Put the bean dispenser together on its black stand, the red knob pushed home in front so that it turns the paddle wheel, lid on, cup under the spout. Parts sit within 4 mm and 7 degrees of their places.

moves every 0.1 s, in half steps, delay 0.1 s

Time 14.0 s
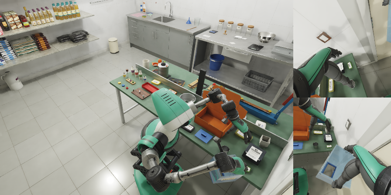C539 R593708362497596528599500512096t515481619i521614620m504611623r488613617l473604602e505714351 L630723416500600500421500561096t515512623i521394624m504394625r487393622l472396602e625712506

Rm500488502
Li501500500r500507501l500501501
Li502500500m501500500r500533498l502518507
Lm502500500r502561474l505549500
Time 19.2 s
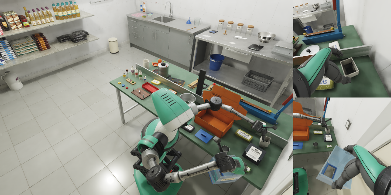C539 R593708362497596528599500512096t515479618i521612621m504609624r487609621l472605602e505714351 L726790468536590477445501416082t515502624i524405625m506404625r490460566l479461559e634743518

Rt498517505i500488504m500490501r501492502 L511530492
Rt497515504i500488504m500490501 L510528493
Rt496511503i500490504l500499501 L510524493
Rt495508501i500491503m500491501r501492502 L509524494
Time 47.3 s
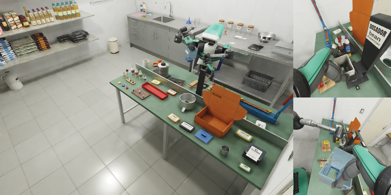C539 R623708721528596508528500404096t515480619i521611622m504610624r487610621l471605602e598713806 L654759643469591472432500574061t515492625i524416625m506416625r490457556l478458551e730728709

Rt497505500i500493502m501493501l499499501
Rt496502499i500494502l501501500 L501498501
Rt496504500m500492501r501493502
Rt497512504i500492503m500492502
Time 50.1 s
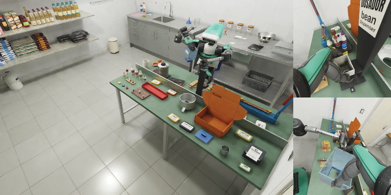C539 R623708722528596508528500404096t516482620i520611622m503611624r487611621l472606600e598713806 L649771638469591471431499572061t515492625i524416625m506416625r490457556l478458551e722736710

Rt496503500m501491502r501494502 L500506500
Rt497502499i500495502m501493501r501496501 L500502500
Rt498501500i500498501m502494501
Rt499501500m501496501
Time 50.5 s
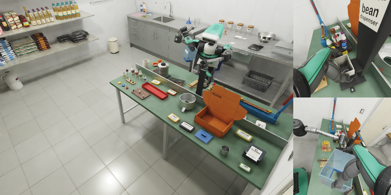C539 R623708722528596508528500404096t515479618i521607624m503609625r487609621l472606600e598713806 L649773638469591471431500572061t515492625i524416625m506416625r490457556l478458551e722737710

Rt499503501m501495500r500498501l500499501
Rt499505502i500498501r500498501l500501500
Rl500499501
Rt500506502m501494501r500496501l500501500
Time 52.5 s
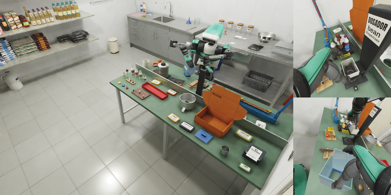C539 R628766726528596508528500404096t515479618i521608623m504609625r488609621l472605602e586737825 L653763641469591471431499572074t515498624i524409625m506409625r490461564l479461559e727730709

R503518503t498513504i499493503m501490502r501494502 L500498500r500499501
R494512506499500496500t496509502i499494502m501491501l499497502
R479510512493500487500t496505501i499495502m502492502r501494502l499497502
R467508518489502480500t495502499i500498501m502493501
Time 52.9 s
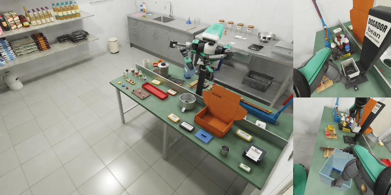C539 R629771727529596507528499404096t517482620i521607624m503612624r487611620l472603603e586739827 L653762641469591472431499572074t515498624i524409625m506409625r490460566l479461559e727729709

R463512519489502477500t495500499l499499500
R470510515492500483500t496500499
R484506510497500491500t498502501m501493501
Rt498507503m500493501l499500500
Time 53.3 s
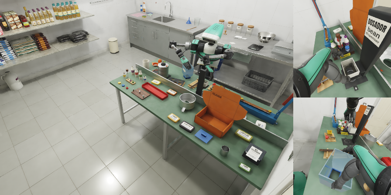C539 R622772730542591499526487404096t515478618i522607624m505609625r488609621l473602604e586745835 L653762642469591471431499572074t515498624i524409625m506409625r490460566l479461559e727729709

Rt498510503i499498501
Rt498508503m500495501l498500500
Rt496505501m501495501
Rt495503501m501495501
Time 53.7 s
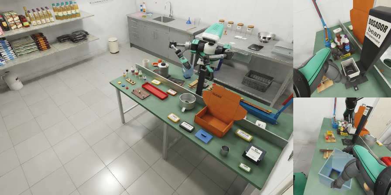C539 R622772731543590499526487404096t517480619i522608624m504610625r488609621l473601604e586745836 L653762641469591471431499572074t515498624i524409625m506409625r490460566l479461559e727730709

Rt495502500 L499502499
hold
Rt496502500m500496500r500497501 L499500499
Rt496504501m500494501
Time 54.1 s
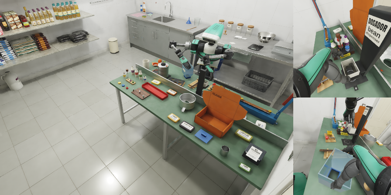C539 R622772731543590499526487404096t517478618i522608624m505609625r488608621l473600604e586745836 L653762641469591471431499572074t515498624i524409625m506409625r490460566l479461559e727730709

Rt496508503l499502499
Rt500508503m500495501 L499500499
Rt499503501i500499500m500498500r500499500l500501500
R500502497t499498499i500500499m500500499r500500499
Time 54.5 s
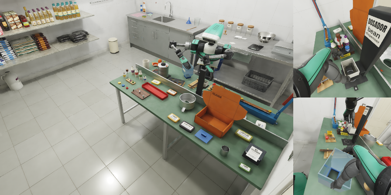C539 R622772731543590499526487404096t518479618i522608623m504609625r488609621l472601604e586745836 L653762641469591471431499572074t515498624i524409625m506409625r490460566l479461559e727730710

Rt498497498i500501499m500501499r500501499
Rt498497499i500502499m500502499r500502499l500501500
Rt502497498i500503499m500502499r500503499l500502499
Rt499496497i500506497m500506497r500506497l499504498
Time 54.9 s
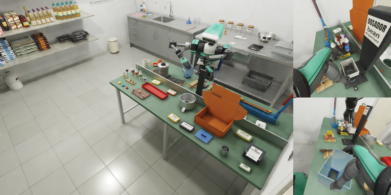C539 R621772730543590500526487404096t518475616i522610622m504611624r488610620l473602604e586745836 L653762641469591471431499572074t515498624i524409625m506409625r490460566l479461559e727730710

Rt498491492i499513491m500512492r500512491l499511492
R503492500t493489488i499513490m500513490l498519484 L506498500499504499500t500495500i499504500m500505500
R503478500t496491489m500509492r500507494l498516487 L514498503500510497500
R504468501501500504500t500496495r500506495 L527496505500518494500t500499500i500501500m501500500
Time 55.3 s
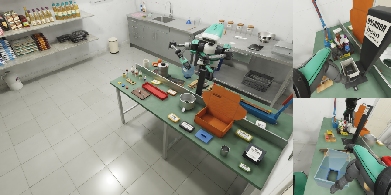C539 R622772730543590500526487404096t514469611i521621615m504622616r487620613l472612597e586745836 L653762641469591471431500573072t515497624i524410625m506410625r490460566l479461559e728730709

R507464502507502510500t503502502r500504497l499503497 L538498508499528493500t500492500i500505500m500504499r500500499
R511466503508502514500t502504505 L545500509497532491500t500499500i500501500m500501500r500500501
R513470504510502519500t501503504 L548504509497534491500t500494500i500504500m500504500r499500500
R511478503508502517500 L549506508499536490500t500502500i500499500m500499500r500500501
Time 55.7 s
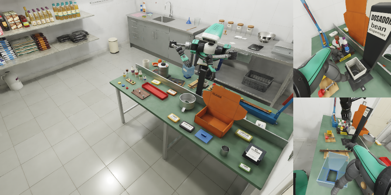C539 R623765731537593503526492404096t515466608i521625611m504626612r487626609l470622587e586742833 L660762643469592476446504584061t515490625i524415625m506415625r490460565l479461559e741729705

R507484502507502513500e504480487 L549510508499536490500m500499500
R504490501504502507500e503486492 L548514506497536489500
Re501492499 L548518506496536490500
L548522506499536490500
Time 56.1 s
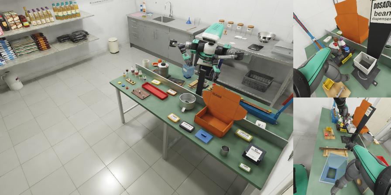C539 R624761731528596507524500403096t515468610i521625611m504626612r487626609l470622587e586738831 L671764645471594482470509595063t515492625i524414625m506414625r490460566l479461559e759730703

L548520506497536491500
L548526506497536491500e569514511
L548526506496534490500
L547528508496534490500
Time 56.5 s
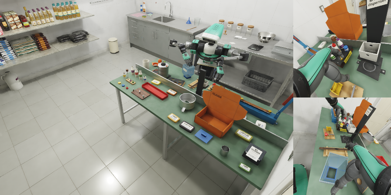C539 R624762732528596507524500403096t515468610i521625611m504626612r487626609l470622587e586738831 L681770646473596487497512599063t515492625i524414625m506414625r490460566l479461559e774734705

L545530506497536491500
L547532508497536491500
L547530511496536490500
L547530511496536490500
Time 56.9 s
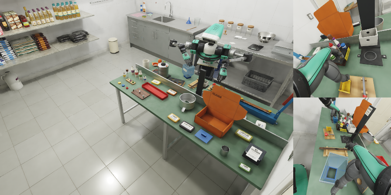C539 R624762732528596507524500403096t515468610i521625611m504626612r487626609l470622587e586738831 L691776648477597491524514596063t515492625i524414625m506414625r490460566l479461559e787738709

L545532512496536490500
L542532512496534490500
L539528515496532490500
L534524515497528491500
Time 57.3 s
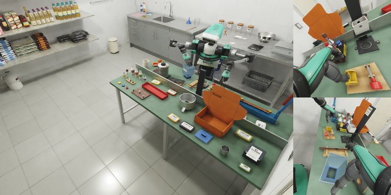C539 R624762732528596507524500403096t515468610i521625611m504626612r487626609l470622587e586738831 L701783651482598493549515586063t515492625i524414625m506414625r490460566l479461559e797743714

L524516510499520496500
L514510506500512497500
hold
hold
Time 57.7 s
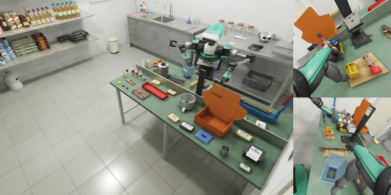C539 R624762732528596507524500403096t515468610i521625611m504626612r487626609l470622587e586738831 L706787653485599494562514577063t515492625i524414625m506414625r490460566l479461559e802745717

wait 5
L501500501
hold
hold
hold
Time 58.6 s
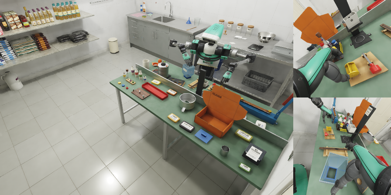C539 R624762732528596507524500403096t515468610i521625611m504626612r487626609l470622587e586738831 L707787653486599494562514577063t515492625i524414625m506414625r490460566l479461559e802745718

L501516499
L500532497499502499500e499500499
L499538496
L497532497499502501500
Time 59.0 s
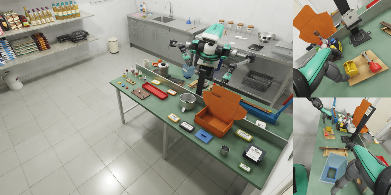C539 R624762732528596507524500403096t515468610i521625611m504626612r487626609l470622587e586738831 L707791653486599494563514576063t515492625i524414625m506414625r490460566l479461559e802746717

L497532497
L497528497
L496526499
L497522500
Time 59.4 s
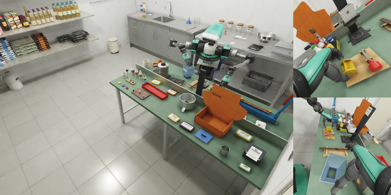C539 R624762732528596507524500403096t515468610i521625611m504626612r487626609l470622587e586738831 L706798652486599494564514576063t515492625i524414625m506414625r490460566l479461559e802747717

L499512499
L500504500
hold
Lt500498500i500503500m500503500
Lt500492500i500509500m500508500
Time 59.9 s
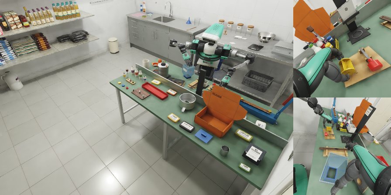C539 R624762732528596507524500403096t515468610i521625611m504626612r487626609l470622587e586738831 L706801652486599494564514576063t515492625i524414625m506414625r490460566l479461559e801747716

Lt500499500i500503500m500505500
Lt501488499i500505500m500505499r500500499
Lt500499500i500502500m500502500r499500500
Lt500496500i500505500m500504500
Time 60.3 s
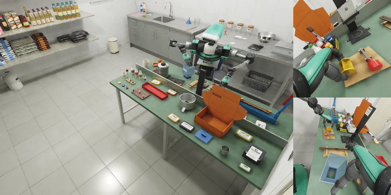C539 R624762732528596507524500403096t515468610i521625611m504626612r487626609l470622587e586738831 L706801652486599494564514576052t515487625i524420625m506420625r491460566l479461559e801747716

Lt500498500i500501500m500501500
Lt501479496i499509499m500508498r500500498l500499499
Lt503463489i498516497m499515496r500500497l500500497
Lt504458485i498521495m499519494l501500497
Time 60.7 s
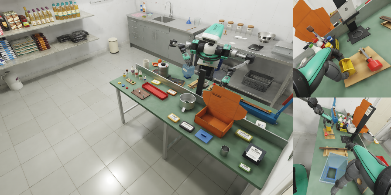C539 R624762732528596507524500403096t515468610i521625611m504626612r487626609l470622587e586738831 L706800652486599494564514576046t515483624i524422625m506422625r490460566l479461559e801747716

Lt504464488i499519496m499518495r500500497l501499497
Lt503466489i499520496r500500497
Lt502471492i499517497m500515496l500500498
Lt502477495i499514498m500512498r500500497l500500498
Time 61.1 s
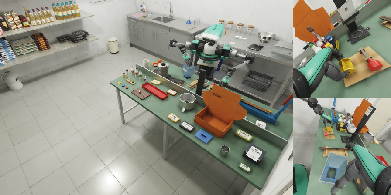C539 R624762732528596507524500403096t515468610i521625611m504626612r487626609l470622587e586738831 L706800652486599494564514576043t515481624i524423625m506423625r490460562l479460555e801747716

Lt501482496i499511498m500509498l500500498
L500496500t501488498i499507499m500506499r500499497l500499498
L500482500t501491498i499506499m500505499l500499498
L499464501r500499498
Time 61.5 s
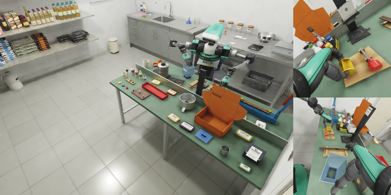C539 R624762732528596507524500403096t515468610i521625611m504626612r487626609l470622587e586738831 L706800652486599494564514576045t515482624i523423625m506423625r490460558l478460552e801747716

L494452500t501485497i500508499m500507498r500499499l500499499
L487446496500498497500t502477495i499511498m500510497
L468436487502498493500t502473494i499513498m500512497r500498499e462470475
R500500500 L451428481503498492500t502472494e447460468
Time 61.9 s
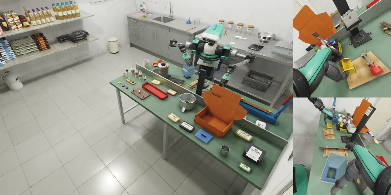C539 R624762732528596507524500403096t515468610i521625611m504626612r487626609l470622587e586738831 L704790651487599494563513576044t515482624i523423625m506423625r490459557l478459551e800745716

L444416479502498493500
L442414481500500494500t502475494
L442410481t502478495i499512498m500511497
L442414481500504500500t501480496i499511499m500510498
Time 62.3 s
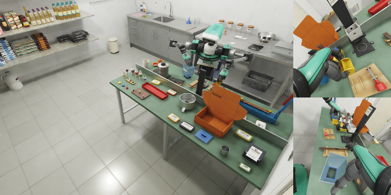C539 R624762731528596507524500403096t515468610i521625611m504626612r487626609l470622587e586738831 L692772647492600495563509577044t515482624i524423625m506423625r490457556l478458551e787737709

L435416479499506501500t501482496i499510499m499509498
L428424478499506501500t501483497i499509499m499508498e418464487
L420436478500508503500t501484497e411468492
L414448477499510504500t501485497
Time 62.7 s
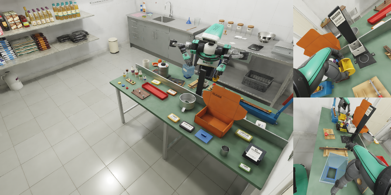C539 R624762732528596507524500403096t515468610i521625611m504626612r487626609l470622587e586738831 L677755642491599495566509574044t515482624i523423626m506423625r490457556l478458551e771730705

L411472477498510507500t501484497m500507498
L415490479498510507500
L434504483497508506500t501482496m500508498
L455506488497504506500t501481496i500510498m500509498
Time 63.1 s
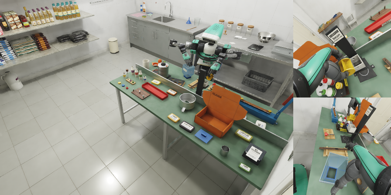C539 R624762732528596507524500403096t515468610i521625611m504626612r487626609l470622587e586738831 L659750637487599496572512569044t515482624i523423626m506423625r490457556l478458551e750728704

L480504494t501480496
Lt501479496
hold
Lt502479496m500510498
